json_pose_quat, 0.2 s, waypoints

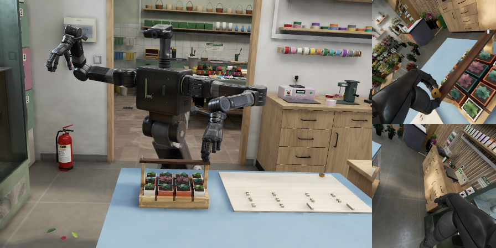R 325 -437 447, 0 0 -100, 100 0 0, 96, tips 15 -12 123, 21 106 124, 4 106 125, -13 107 122, -28 104 102. L 433 485 182, 1 0 -100, -98 -21 -1, 20, tips 15 -31 124, 24 -66 125, 6 -64 125, -11 -42 56, -22 -42 51. Base. Camera 1631 989 657, -86 -44 -26, -46 88 5
{"right": {"position": [0.325, -0.437, 0.447], "rotation": [0.001, 0.708, 0.706, 0.001], "gripper": 0.096, "thumb": [0.015, -0.012, 0.123], "index": [0.021, 0.106, 0.124], "middle": [0.004, 0.106, 0.125], "ring": [-0.013, 0.107, 0.122], "little": [-0.028, 0.104, 0.102]}, "left": {"position": [0.433, 0.485, 0.182], "rotation": [0.001, -0.779, 0.627, -0.003], "gripper": 0.020, "thumb": [0.015, -0.031, 0.124], "index": [0.024, -0.066, 0.125], "middle": [0.006, -0.064, 0.125], "ring": [-0.011, -0.042, 0.056], "little": [-0.022, -0.042, 0.051]}, "base": [0.000, 0.000, 0.000]}

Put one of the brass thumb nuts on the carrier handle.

{"left": {"position": [0.433, 0.484, 0.182], "rotation": [0.000, -0.652, 0.758, -0.007], "gripper": 0.005, "thumb": [0.016, -0.042, 0.120], "index": [0.023, -0.060, 0.123], "middle": [0.006, -0.058, 0.122], "ring": [-0.011, -0.043, 0.056]}}
